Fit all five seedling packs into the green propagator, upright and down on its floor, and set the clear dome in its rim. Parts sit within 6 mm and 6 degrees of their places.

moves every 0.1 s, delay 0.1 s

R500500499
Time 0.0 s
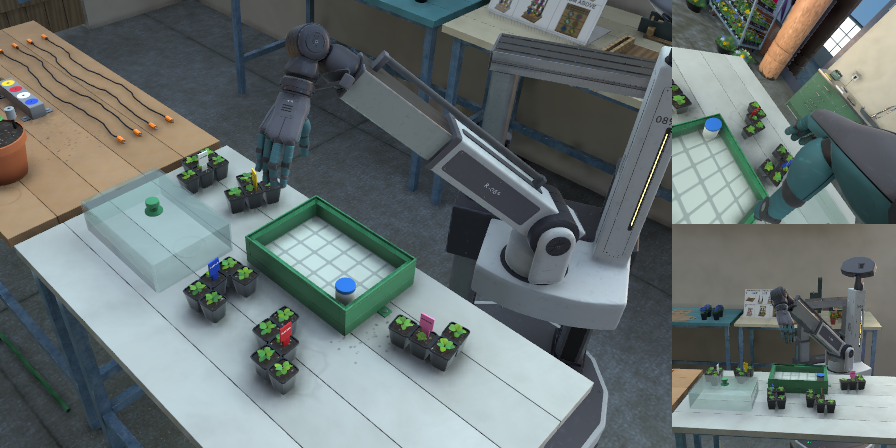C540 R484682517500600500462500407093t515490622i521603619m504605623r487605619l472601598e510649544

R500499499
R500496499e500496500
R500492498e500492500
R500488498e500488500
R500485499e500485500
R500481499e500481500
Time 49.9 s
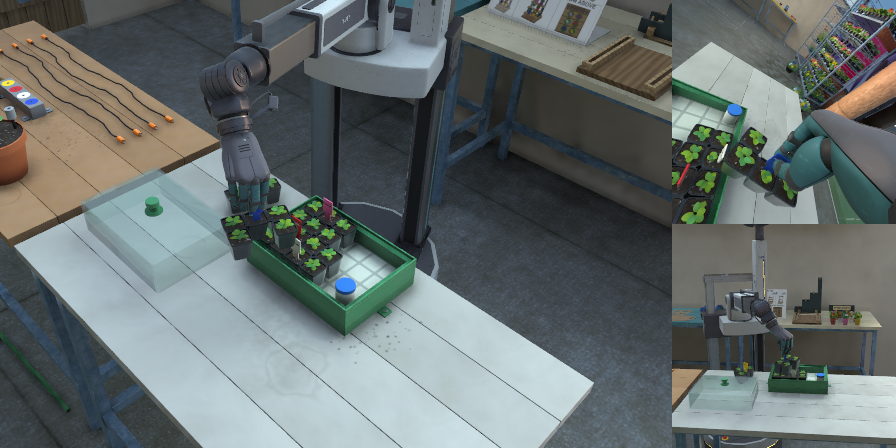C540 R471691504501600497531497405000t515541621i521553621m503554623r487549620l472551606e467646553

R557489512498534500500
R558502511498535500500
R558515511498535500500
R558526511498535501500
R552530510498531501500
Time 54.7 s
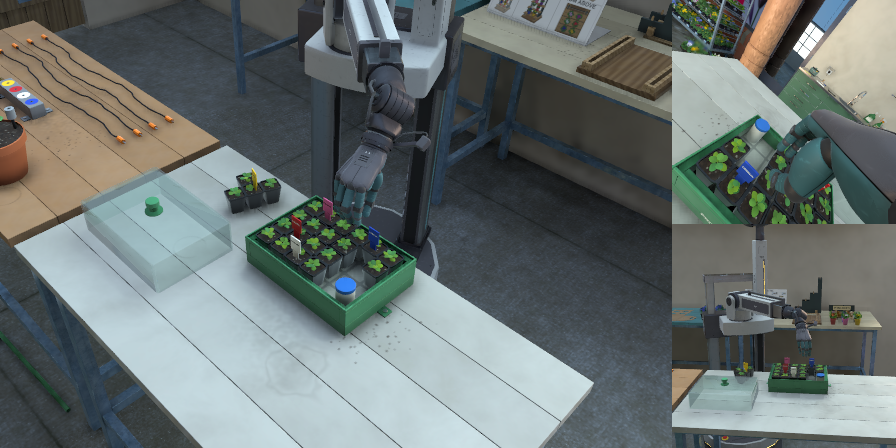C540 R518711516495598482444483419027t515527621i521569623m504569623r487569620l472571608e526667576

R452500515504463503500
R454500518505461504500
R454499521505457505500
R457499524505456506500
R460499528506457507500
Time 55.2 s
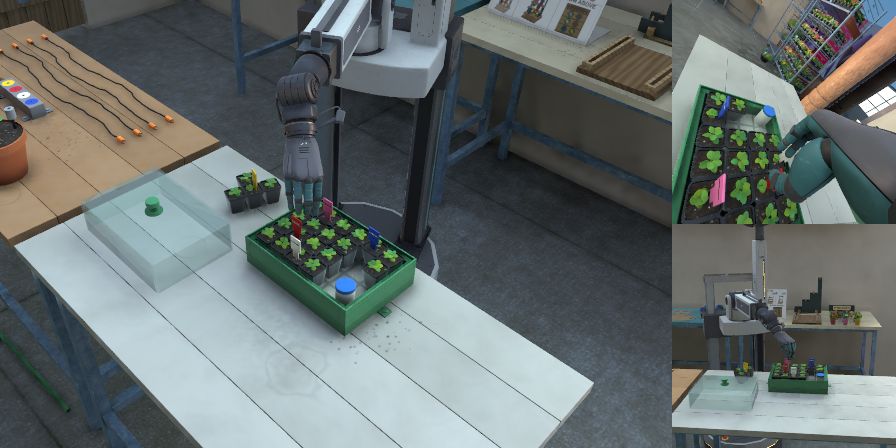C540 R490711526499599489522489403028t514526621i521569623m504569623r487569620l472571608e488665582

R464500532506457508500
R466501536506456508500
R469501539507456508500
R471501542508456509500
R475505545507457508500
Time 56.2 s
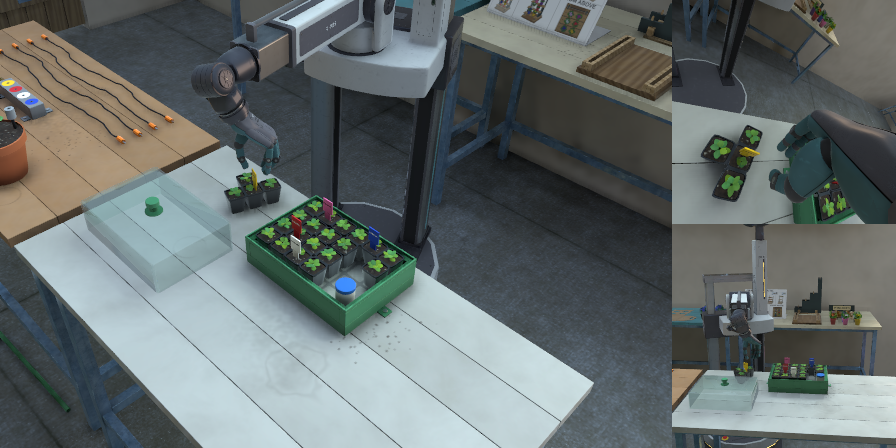C540 R459717570483598491595519524028t514526621i521569623m504569623r487569620l472571608e456664584

R497504511503492501500
R498501504
hold
R499501500501500500500
Ri500501501m500499500r500498500l500503500
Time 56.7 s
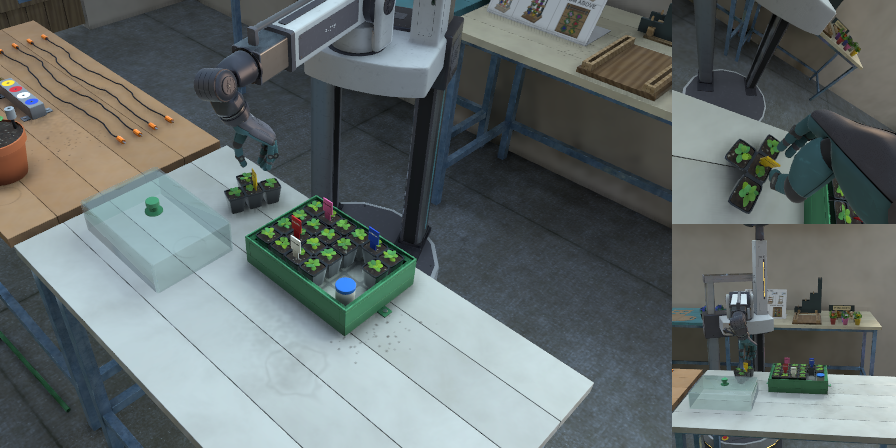C540 R457720576483598492590519539028t514526621i521569623m504569623r487569620l472571608e456666586

R500503500t501503501i500498501m500495500r500495500l501500500
R501506500t501504501i500495500m500494500r500494500l500499500
R502512500i500491499m500494500r500494500
R501518500t500505500i500491499m500494500r500494500l500498500
R500517500t500505500m500494500r500494500l500498500
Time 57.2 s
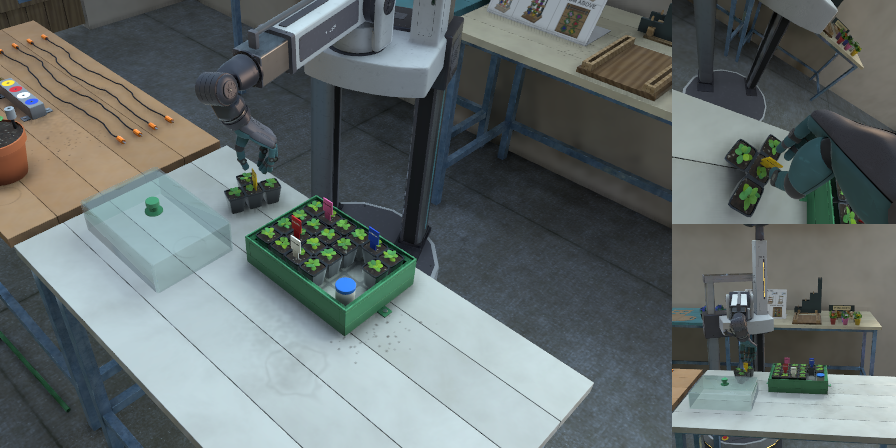C540 R458723576483598493590519539019t515530622i521565623m504563623r487563620l472571608e457669586

R500513500t500505500i500495499m500494500r500494500l500498500
R500507500t500504500i500495499m500494500r500494500l500498500
Rt500504500i500495499m500494500r500494500l500498500
Rt500505500i500495499m500495500
Rt500505500l500498500
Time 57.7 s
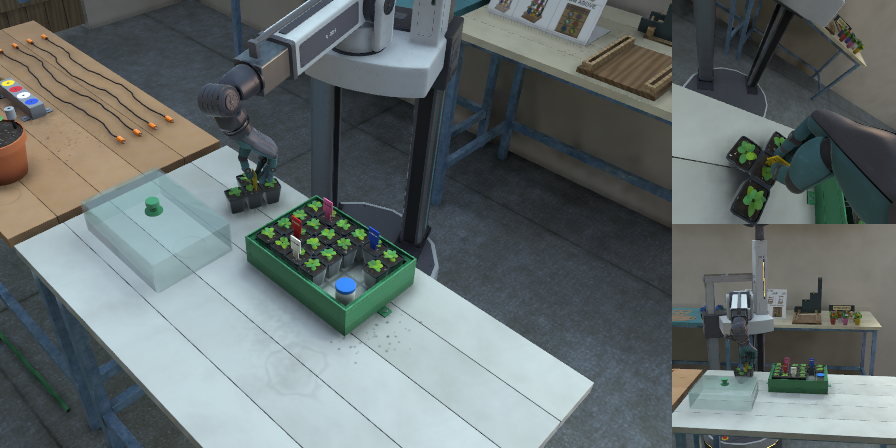C540 R458729576483598493590519539003t515536622i521555621m504554623r487554620l472568608e457674586

Rt500505498m500498499r500497500l500495500
Rt501511495i499496499m501496498r500496500l500492500
Rt502517491i499492497m501494496l500490499
Rt502517492l500490499
Rt501517493i500490497m500493497l500490498
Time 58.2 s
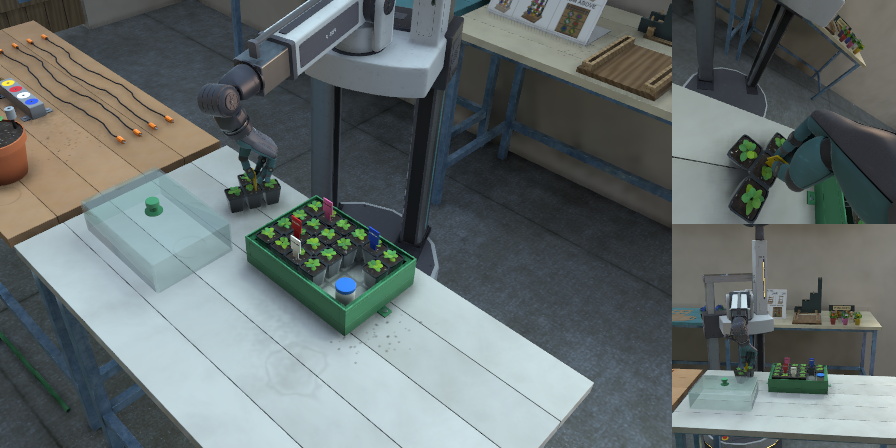C540 R458729576483598493590519539000t516539622i521553620m504553623r487549620l472560608e457674586

hold
hold
R500496500499500501500i499492497
R500491499498501502500
R503482495496505502500
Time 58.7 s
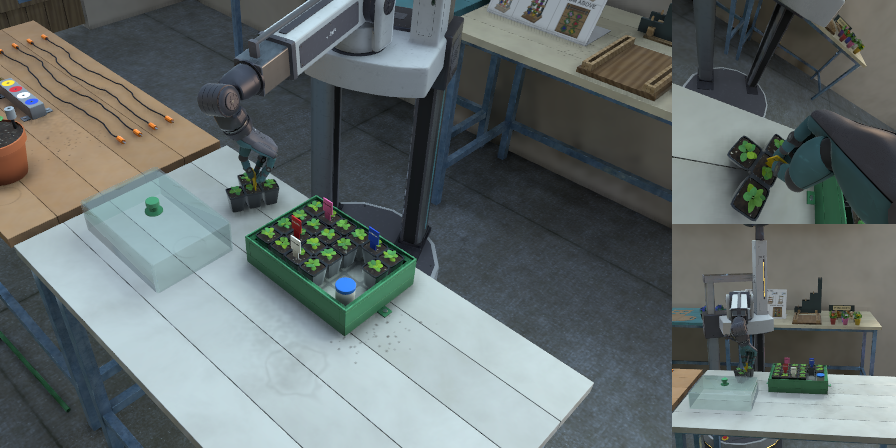C540 R458728576482598492590519539000t516539622i522552620m503552623r487548620l472550606e457673587

R507471489494510502500
R512462481493517502500
R518456472491525500500
R521454466490531497500
R522453462490535495500
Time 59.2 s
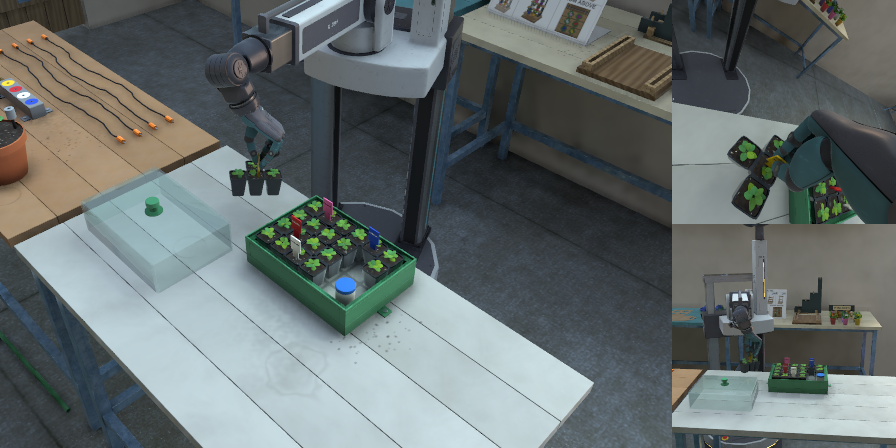C540 R464711568476596486596525512000t516539622i522552620m503552623r487548620l472550606e462658589

R523459460492537493500
R523467460494537490500
R522478460495536489500
R521488461495536490500
R521495462495536490500
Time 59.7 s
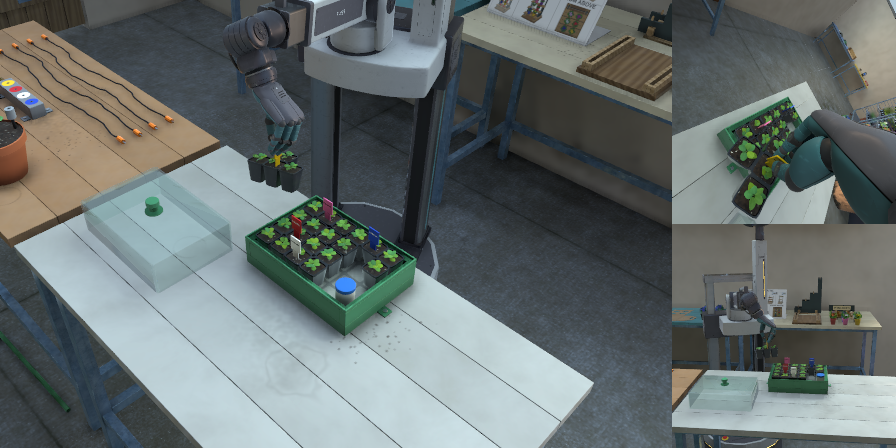C540 R477691547481598489583510446000t516539622i522552620m503552623r487548620l472550606e472644586

R522499462495536490500
R522501462495537491500
R521501463495537491500
R521501464495536492500
R522501464495537492500
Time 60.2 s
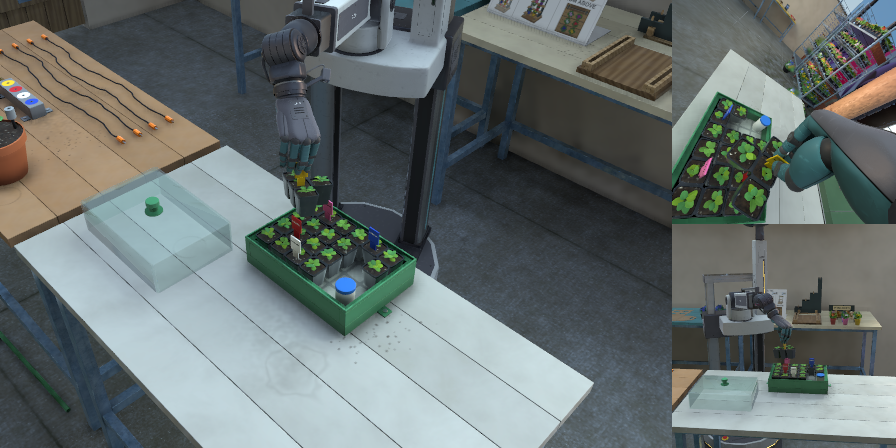C540 R489690526493599491529494405000t516539622i522552620m503552623r487548620l472550606e488647580

R523501464497537492500m501493497
R523501464501537493500
R522504465503536494500
R521508466505534496500
R516516472506527498500
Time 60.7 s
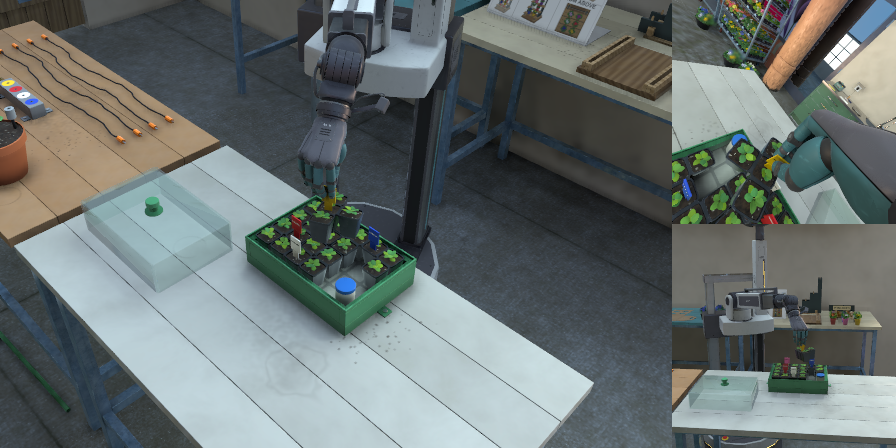C540 R503691507501600492460493409000t515539622i522552620m504552623r487548620l472550606e511647562

R512524480506520499500
R506523489506512499500
R502516495505505499500
R500508498503501500500
R499502500
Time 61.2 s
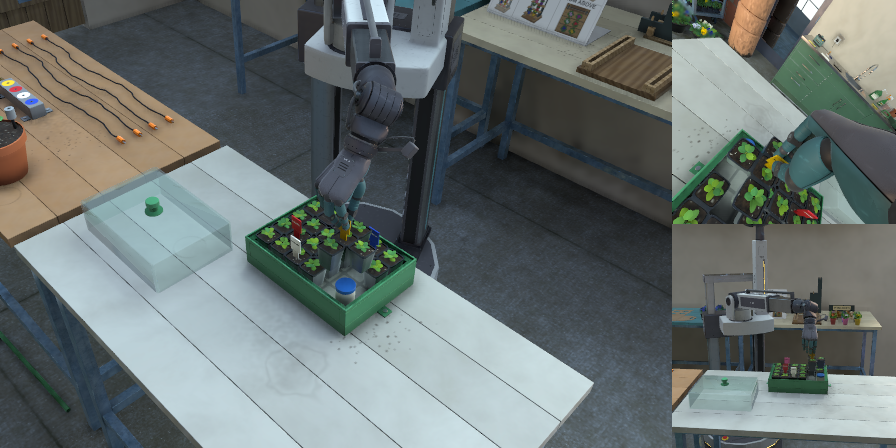C540 R509701498503600502433504426000t516539622i522552620m504552624r487548620l472550606e522653544

hold
hold
R498502500500501499500t502517493m501492496
R498506500501501498500
R498511500501502498500
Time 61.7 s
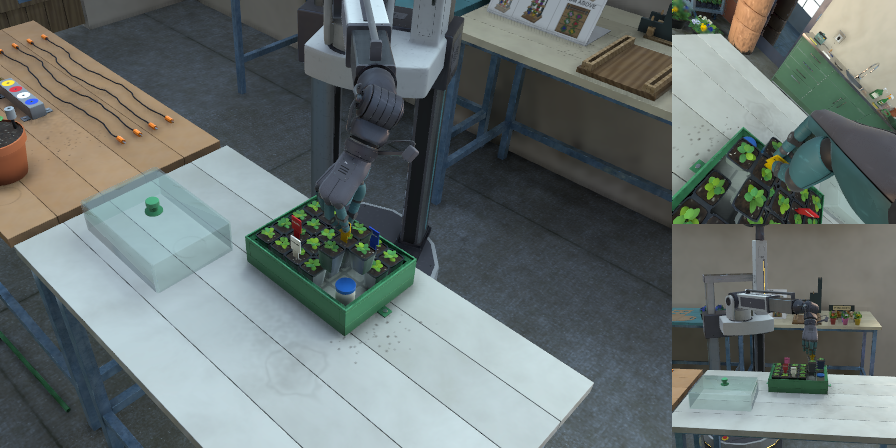C540 R509702498503600504432505427000t516539622i522552620m504552624r487548620l472550606e522654544

R498515500501502498500
R498520501500501498500
R498523501
R498523500
R499520500
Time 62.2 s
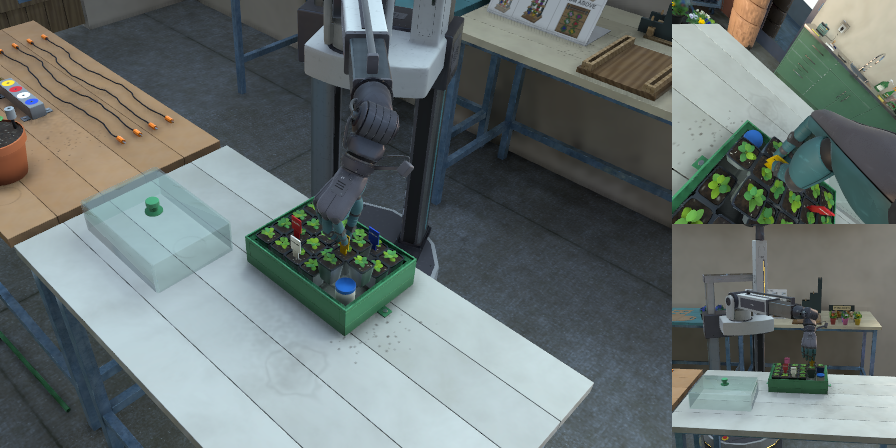C540 R508711498506600505430508429000t516539622i522552620m504551623r487548620l472550606e521661543

R499516500
R499511500
R499508500
R499505500
R499503500
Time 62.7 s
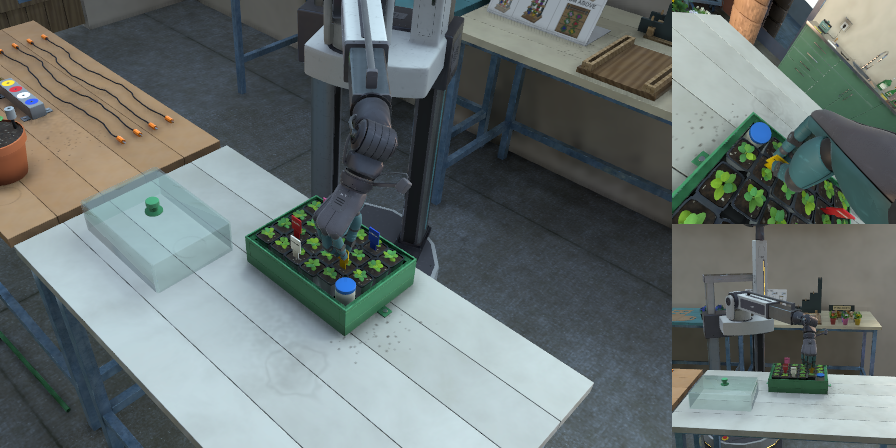C540 R508720498506600505430508429000t516539622i522552620m504551623r487548620l472550606e521668543

R499502500
hold
hold
Rt501509497i499496499m500496498
R498500500t500501500i500501500m500501500
Rt500499500r500501500l500501500
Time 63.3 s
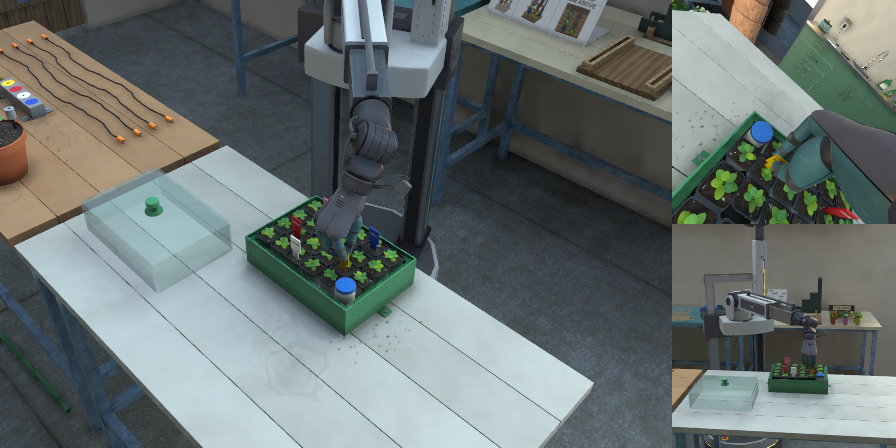C540 R508721498506600505431508428000t516538622i522552620m504552623r487548620l472550606e521669543

R499500500
Rt500499499i500501500m500501499r500502500l500502500
R499499500m500501500r500502500l500502501
R498495500t500496500i500505501m500505500r500506500l500505501
R497489501500501500500t500492500i500510502m500510500r500511500l500511501
R490481504500503500500t499490500i499512502m500511500r500515500l500513501
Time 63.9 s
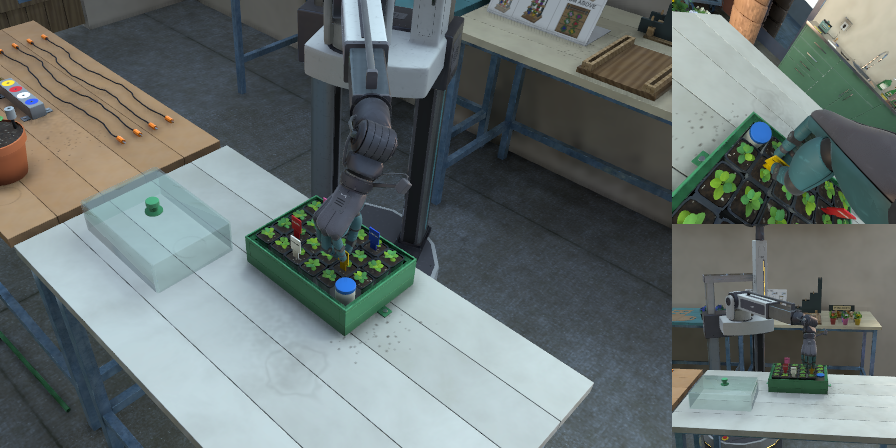C540 R508720498506600505430508429006t516535622i522556621m504556623r487553620l472554607e521668543

R480477508500504500500t499489500i499512501m500512500r500517501l500514501
R467481513500506501500t500489500i499511500m500511500r500509499l499513500
R456488518500509501500t500489500i500511500m500511500r500509499l501510500
R448494521500511501500t500489500i500511499m500511499r500510499l501512499
R444498523500512501500t500493500m500508500r500510500l501509499
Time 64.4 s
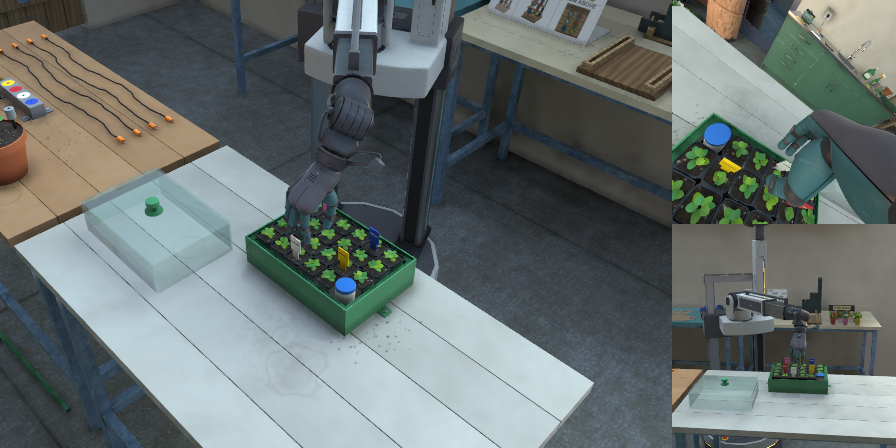C540 R492711505506600503422507438041t515518622i521575623m504574623r487572619l472574608e512661548

R443500524499513501500t500497500
R442501524499512502500t500501500i500501500
R442501525500512502500
R443500524500512502500
R443500524500513502500
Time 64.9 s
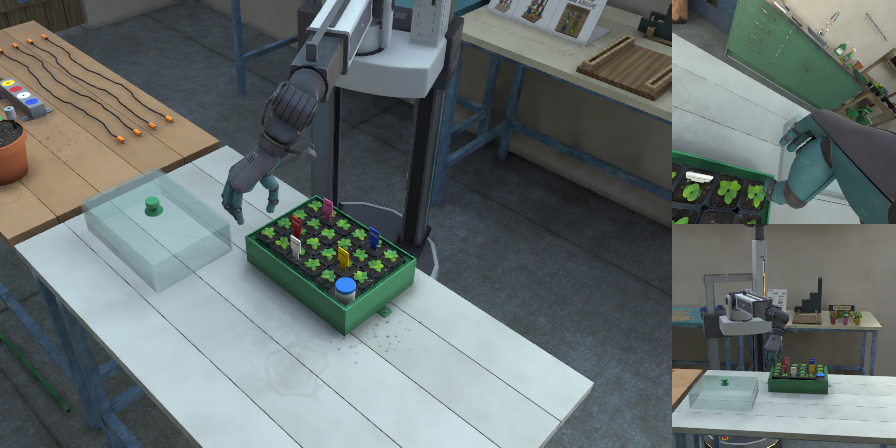C540 R461711519505600501410505457050t515515622i521580623m504580623r487580619l472582606e490661557

R442500524501513502500
R443500523501512502500
R443500523500512502500
R443501523500512502500
R444503523500512502500
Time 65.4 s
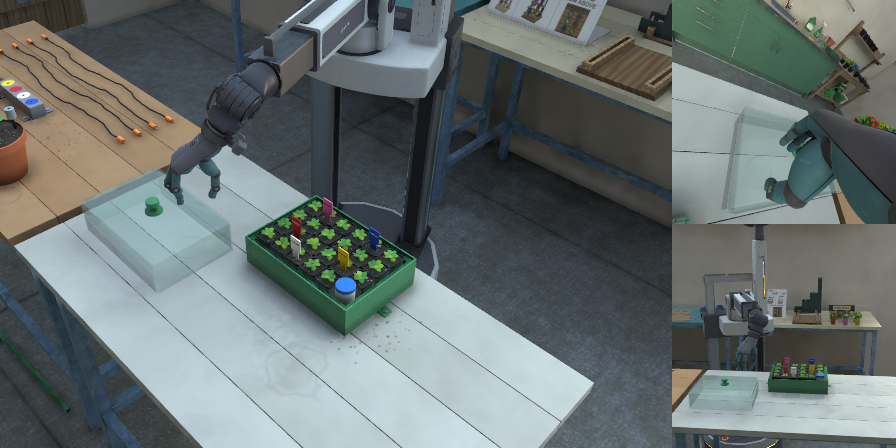C540 R429711532502600500402502480050t515515622i521580623m504580623r487580619l472582606e467661563

R450509521500511502500
R457514517500509501500
R470515511501506501500
R482512507501504501500
R492506503
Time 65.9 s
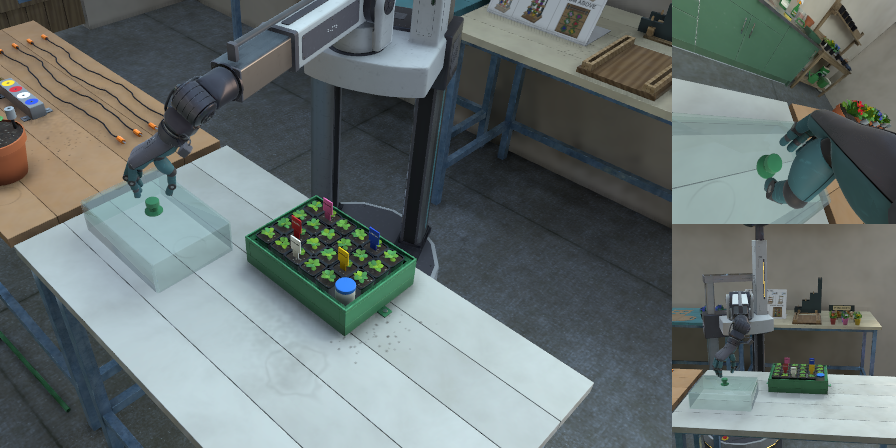C540 R407716541501600500400501496050t515515622i521580623m504580623r487580619l472582606e448666567

hold
hold
hold
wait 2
R501501500
hold
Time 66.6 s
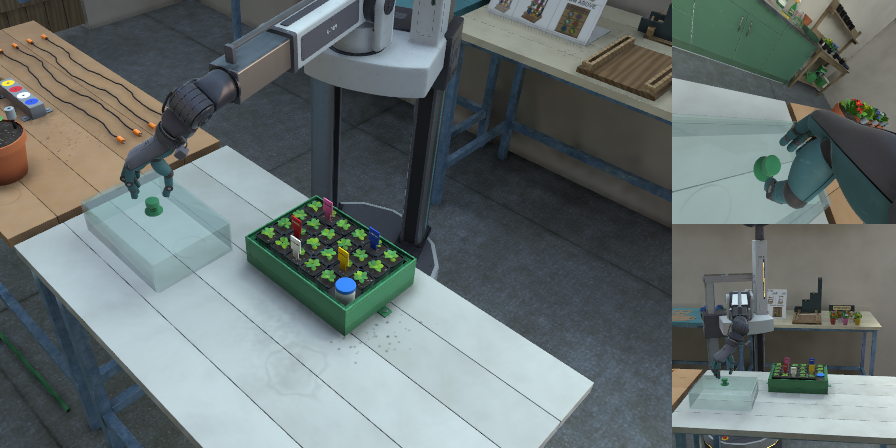C540 R405717542500600500400500497050t515515622i521580623m504580623r487580619l472582606e446667567

R500500499
hold
hold
R499504500t500502500i500497500m500498500r500498500l500498500
R499508500t500505500i500494500m500494500r500495500l500495501
R498513500499501500500l500497501
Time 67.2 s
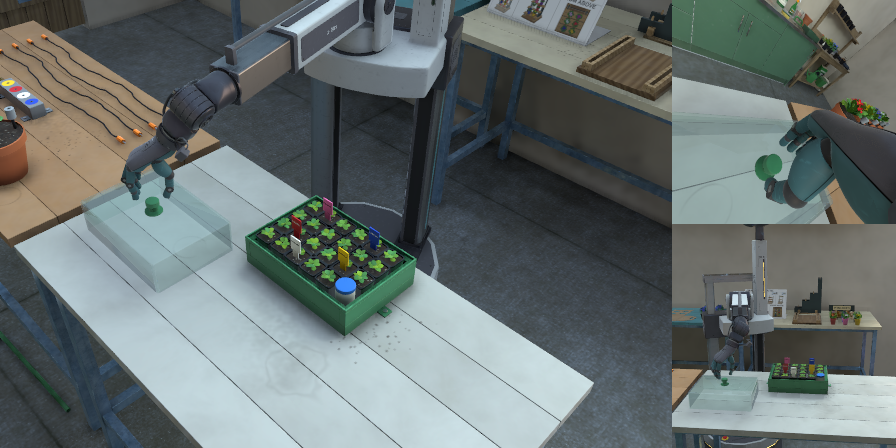C540 R406718542500600500400500497048t515516622i521579623m504579623r487579619l472581607e447668567

R498517499i500495500m500494500r500495500
R499515499i500496500m500494500r500495500l500497500
R500510500t500501500i500496500m500494500r500495500l500495501
Rt500504500i500496500m500494500r500495500l500495501
R499501500t500504500i500496500m500494500r500495500l500494500
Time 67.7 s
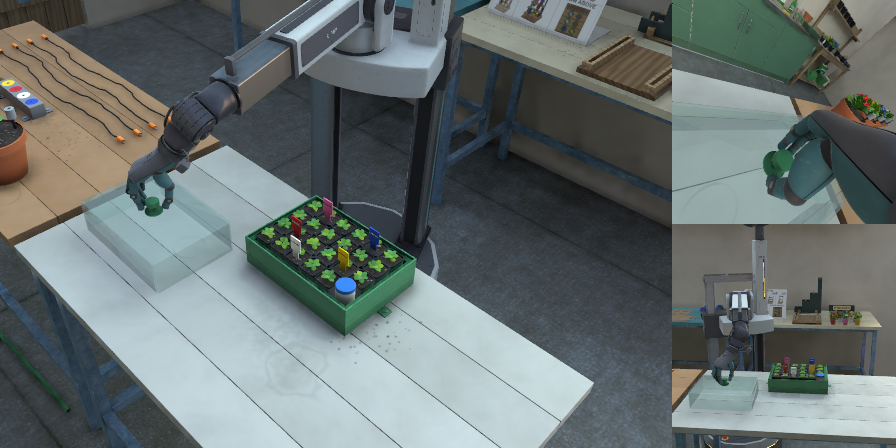C540 R405725542500600500400500498035t515520622i521571623m504569623r487571619l472575608e446674567

Rt500505500i500496500m500494500r500495500
Rt500505500i500496500m500494500r500495500l500496500
Rt500505500i500496500m500494500r500495500l500495500
Rt500505500i500496500m500498499r500495500l500494500
R500500499t500501500i500499500m500498499r500495500l500494500
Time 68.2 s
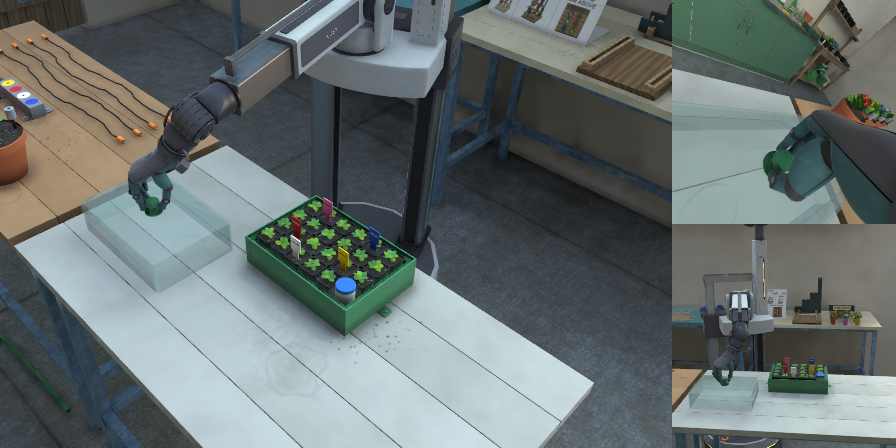C540 R405725542500600500400500498023t515526622i521566623m504562624r487564619l472568608e446674567

Rt500507498i500497499m500496498r500495500l500494500
Rt501512496i500494499m501494498
Rt501516495i500493498m501494498
R500499500
R499494500t500510497i499494499r500499500l500499500
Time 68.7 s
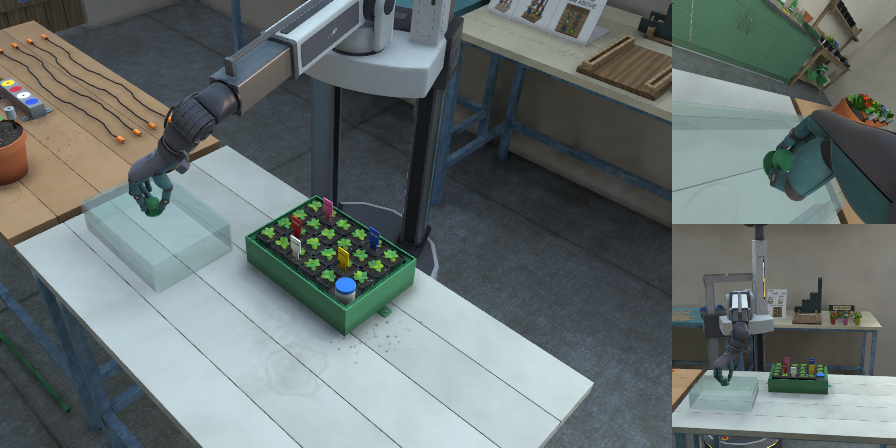C540 R405726542500600500400500498020t516528622i521565623m504561623r487558619l472560608e446675567

R499488500m500494498
R501477499
R504466498t501511497
R513458496t501513496i500492498
R524454493t501515496
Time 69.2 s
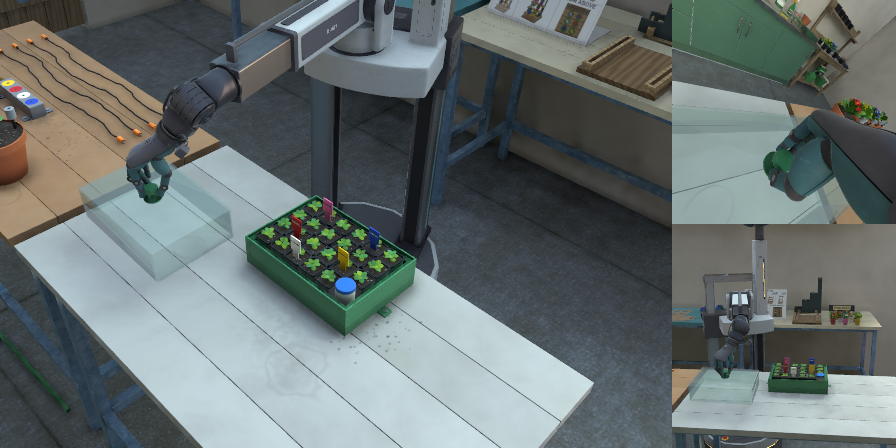C540 R407714541500600500400500498020t515528622i521565623m504561623r487557619l472559608e447666567

R538452489t501516495i500492498m500494498
R549454486
R555461484t501515495
R558469484m501493497
R558480484501500500500
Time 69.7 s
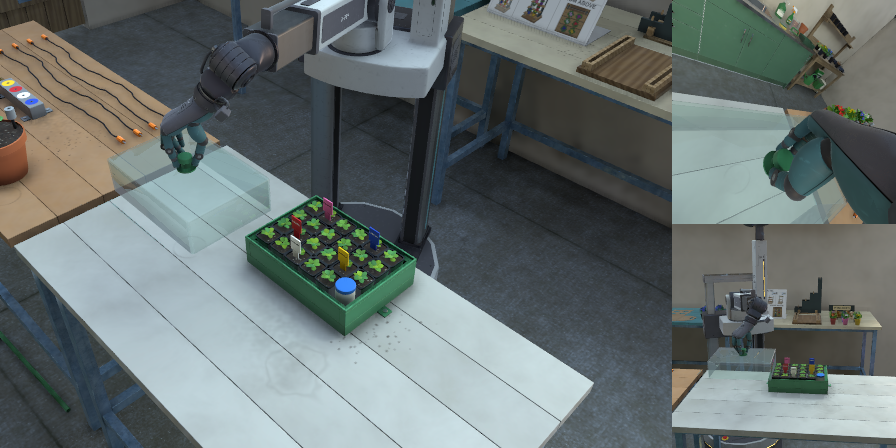C540 R428692535500600499400500498019t515529622i521565623m503561624r487557619l472559608e466646562

R559490483
R559497483
R559499483
R558500484
R558501484
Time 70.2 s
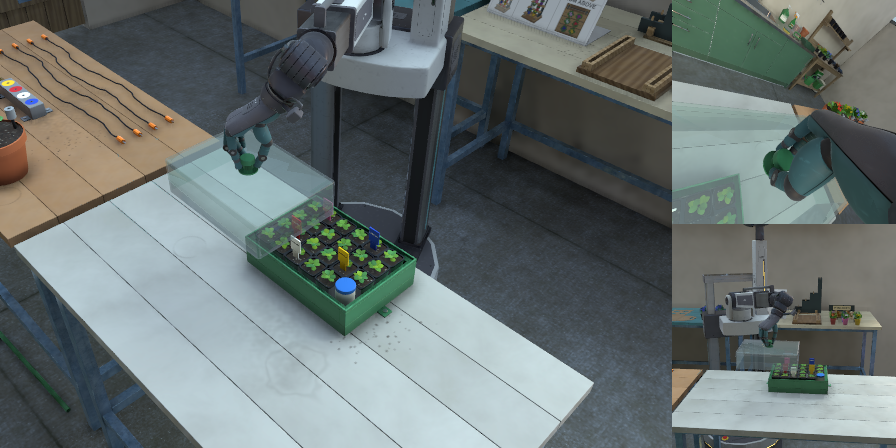C540 R461686527499600500400499498019t515529622i521565623m504561623r487557619l472559608e494641555

R558506484500499499500
R557513484
R551520486
R543524488
R529520491
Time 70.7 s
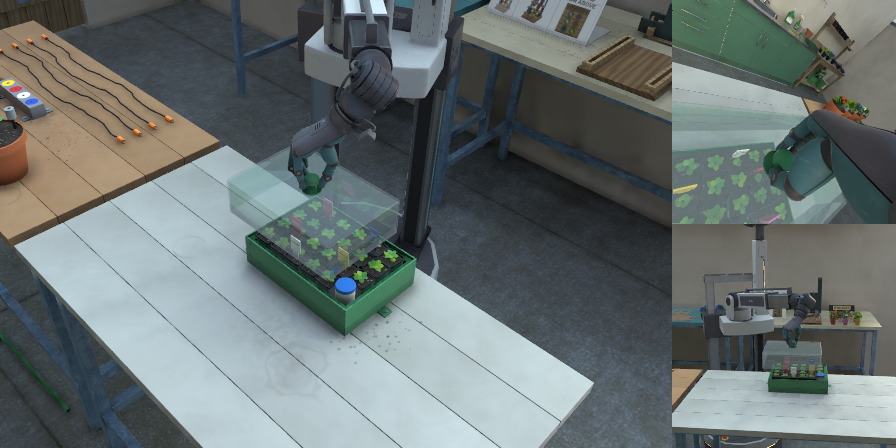C540 R495693518499600500400499497019t515529622i521564623m504561623r487557619l472559608e520646547

R517512495
R507505498
hold
hold
hold
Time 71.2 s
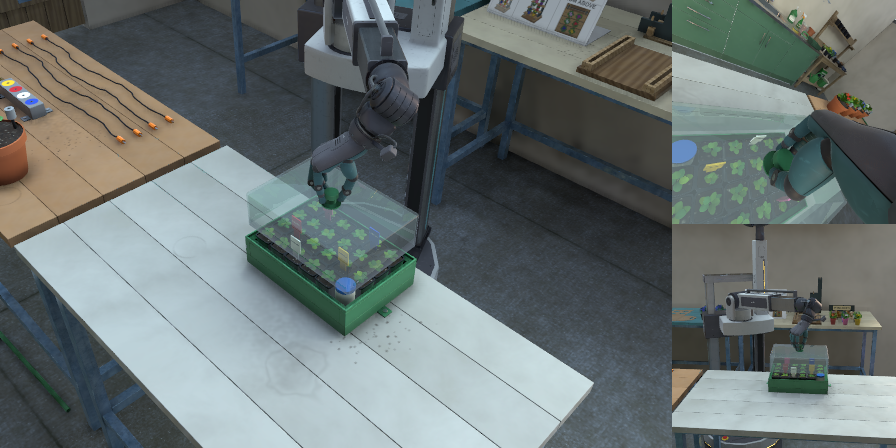C540 R502698516500600500400500497019t515529622i521565623m504561623r487557619l472559608e528651545

hold
hold
R498498501
hold
R498499500
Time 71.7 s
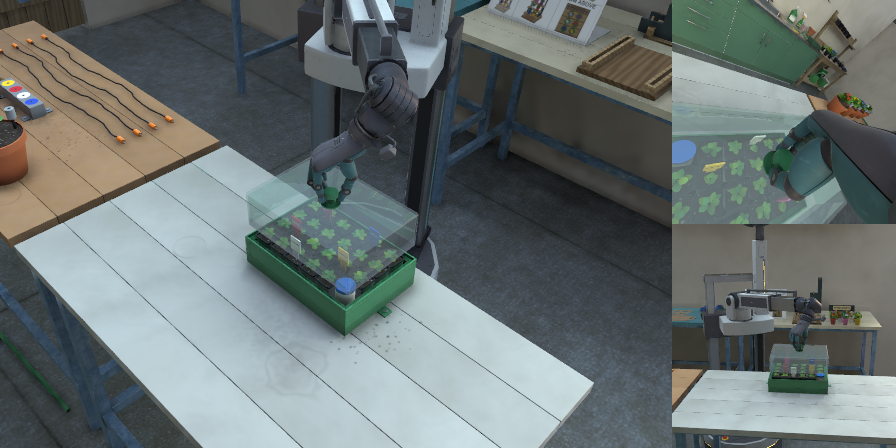C540 R502698516500600500400500497019t515529622i521565623m504561623r487557619l472559608e528651545

hold
hold
R499500500
R498502500500500499500
R498504500499501498500
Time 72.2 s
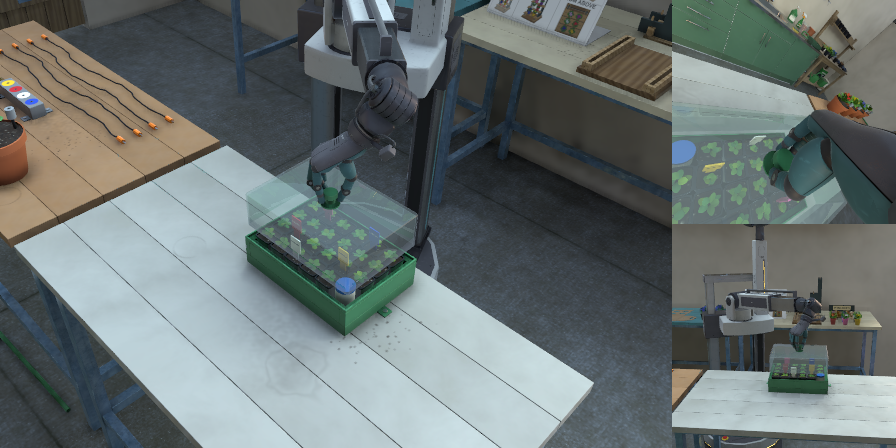C540 R502698516500600500400500497019t515529622i521565623m504561623r487557619l472559608e528651545

R498506501499501497500
R498508501499500497500
R498508500499500498500
R498505500
R498502500500500499500
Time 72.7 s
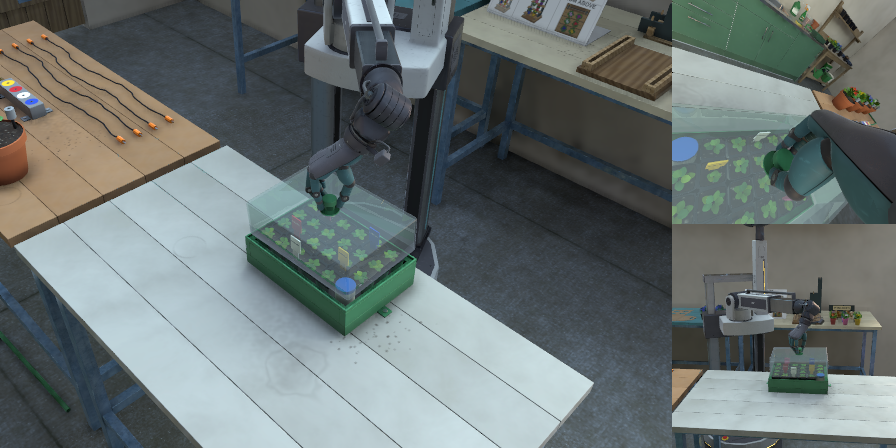C540 R501703516504600498400504498019t515529622i521565623m504561623r487557619l472559608e526654546

hold
R499500500
hold
hold
R499500500
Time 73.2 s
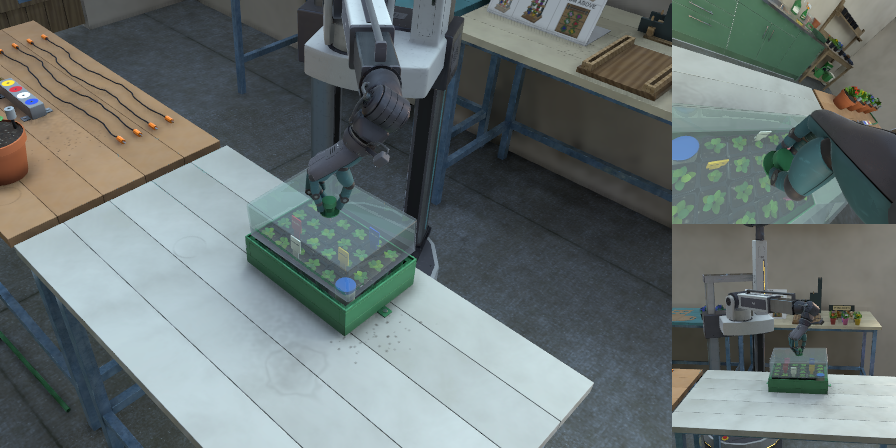C540 R501703516505600498400505498019t515529622i521565623m504561623r487557619l472559608e525655546

R499501501501500499500
R499503501
R498505500
R499506500
R499505500
